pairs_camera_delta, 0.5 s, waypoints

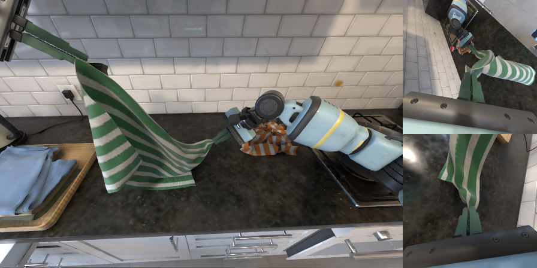R 57 21 529, -63 49 61, -55 -83 10, 3. L -217 -134 260, 71 30 64, -48 87 13, 2. Base. Head 0 42. Camera 1411, 0 -74 -67

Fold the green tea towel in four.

R: position x=+37 y=-49 z=-29 rotation rx=+6.6 ry=+3.6 rz=-2.6 grip=-2 | L: position x=-38 y=+3 z=+34 rotation rx=+3.4 ry=-7.5 rz=+4.9 grip=-2
